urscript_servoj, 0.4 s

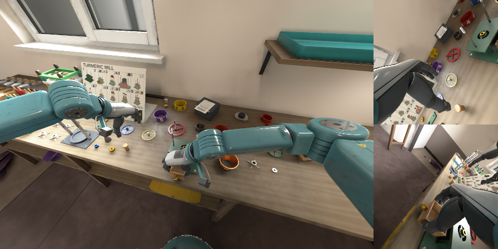R joints 84 25 -97 116 56 -50 24, 384 36 50, 3 -1 -100, 26 96 0, 56, tips 16 9 125, 21 80 125, 4 81 125. L joints 88 61 -77 123 58 -70 32, 509 230 166, 10 18 -98, -87 50 0, 77, tips 15 -1 125, 24 -92 126, 7 -92 125. Torso joints 264. Base. Head 0 45. Camera 167 0 521, 71 0 -71, 0 -100 0
servoj([1.4604, 0.4400, -1.6895, 2.0287, 0.9688, -0.8811, 0.4171]) # right
rq_move(106) # right
set_thumb([0.016, 0.009, 0.125]) # right
set_index([0.021, 0.080, 0.125]) # right
set_middle([0.004, 0.081, 0.125]) # right
servoj([1.5353, 1.0584, -1.3432, 2.1490, 1.0053, -1.2197, 0.5554]) # left
rq_move(52) # left
set_thumb([0.015, -0.001, 0.125]) # left
set_index([0.024, -0.092, 0.126]) # left
set_middle([0.007, -0.092, 0.125]) # left
set_torso([0.264])
set_base([0.000, 0.000, 0.0000])
set_head([0.0006, 0.7848])

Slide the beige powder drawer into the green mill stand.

servoj([1.4641, 0.4376, -1.6952, 2.0094, 0.9640, -0.8789, 0.3952]) # right
rq_move(145) # right
set_thumb([0.015, 0.018, 0.125]) # right
set_index([0.021, 0.076, 0.125]) # right
set_middle([0.004, 0.077, 0.124]) # right
set_base([0.000, 0.000, -0.0004])
